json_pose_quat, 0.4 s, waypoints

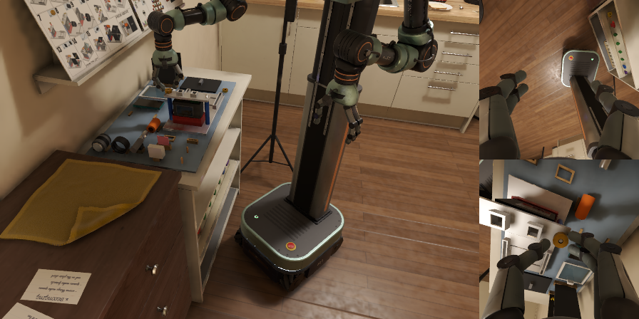R 403 -395 176, 0 0 -100, 87 -49 0, 27, tips 0 -22 145, 12 22 146, -12 21 146. L 252 252 254, 0 0 -100, 0 -100 0, 100, tips 0 60 146, 12 -58 147, -12 -58 147. Base. Camera 991 671 789, -52 -57 -63, -75 66 2
{"right": {"position": [0.403, -0.395, 0.176], "rotation": [0.001, -0.863, -0.505, 0.001], "gripper": 0.027, "thumb": [0.000, -0.022, 0.145], "index": [0.012, 0.022, 0.146], "middle": [-0.012, 0.021, 0.146]}, "left": {"position": [0.252, 0.252, 0.254], "rotation": [0.001, -1.000, 0.000, 0.001], "gripper": 0.100, "thumb": [0.000, 0.060, 0.146], "index": [0.012, -0.058, 0.147], "middle": [-0.012, -0.058, 0.147]}, "base": [0.000, 0.000, 0.000]}

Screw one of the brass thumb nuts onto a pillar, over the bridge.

{"right": {"position": [0.403, -0.397, 0.175], "rotation": [0.000, -0.541, -0.841, -0.001]}, "left": {"thumb": [0.000, 0.059, 0.145]}}
